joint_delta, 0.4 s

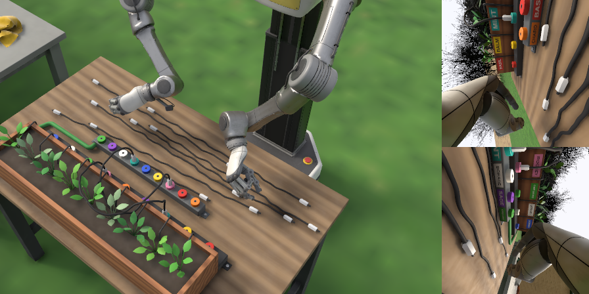R joints 47 37 -95 88 4 -101 70, 607 -323 85, -4 -84 -54, 100 -6 3, 9, tips 16 33 134, 16 69 136, 7 47 80, -11 43 71. L joints 72 31 -128 92 32 -94 93, 616 298 92, -3 84 -54, -100 -4 -1, 10, tips 16 -32 134, 17 -69 135, 7 -47 81, -11 -44 71. Torso joints 869. Base. Camera 1375 717 1340, -52 -38 -77, -61 79 2

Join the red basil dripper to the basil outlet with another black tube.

R504485460454495522457500t500500500i500500500m500500500r500500500 L455476496441470486442501t500501501i500500499m500500500r500500500 T499 B500500500
